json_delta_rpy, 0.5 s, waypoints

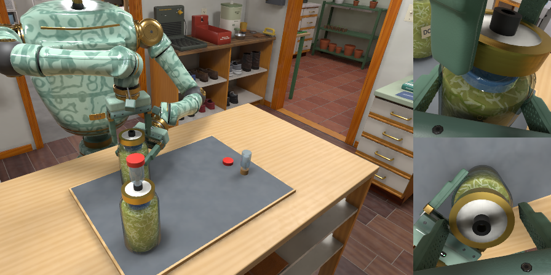R 509 55 1035, -1 1 -100, 8 -100 -1, 88. L 513 50 963, 60 -76 -27, -78 -62 0, 89. Base. Camera 1274 -95 1482, -77 39 -51, 43 90 4

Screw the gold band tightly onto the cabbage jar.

{"right": {"position": {"x": -0.2, "y": 0.7, "z": 0.7}, "rotation": {"roll": 0.2, "pitch": -0.9, "yaw": 61.8}}, "left": {"position": {"x": -0.8, "y": 0.7, "z": 1.5}, "rotation": {"roll": -0.1, "pitch": -0.1, "yaw": 0.0}, "grip": 0.72}, "base": {"forward": -0.1, "left": -0.2, "turn_left": 0.0}}
